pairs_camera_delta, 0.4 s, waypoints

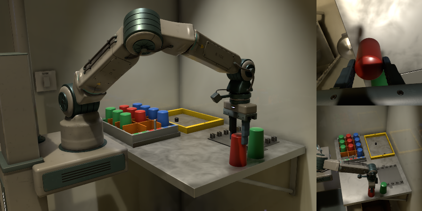R 264 107 1008, 3 98 21, -41 -18 89, 48. Base. Camera 413, -3 -98 -21

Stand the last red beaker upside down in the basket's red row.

position x=-1 y=-15 z=-3 grip=-4 | base forward=+0 left=+0 turn_left=+0.0
